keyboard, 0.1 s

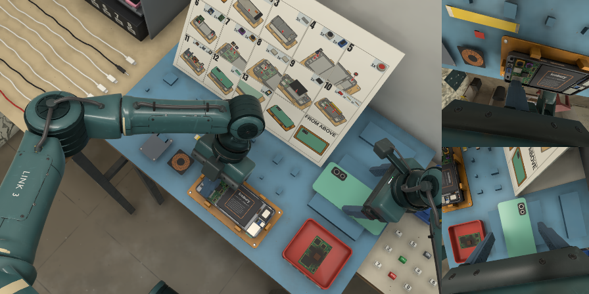R 285 786 197, -26 94 22, 63 0 78, 90. L -22 818 206, -32 86 -39, 77 0 -64, 0. Base. Camera 861, 1 94 34, 100 -1 0

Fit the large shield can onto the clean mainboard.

L> a1 r2 w3 q4
